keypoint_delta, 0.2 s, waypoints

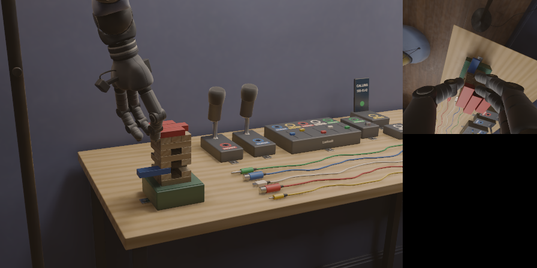R -118 344 1059, 23 97 12, -65 6 76, 23, tips 0 -24 176, 15 20 177, -15 23 178. Base. Camera 532, 0 31 95, 100 0 0

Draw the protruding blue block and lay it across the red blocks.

R484498499507498493498499506t500496500i500506500m500503500 B500500500
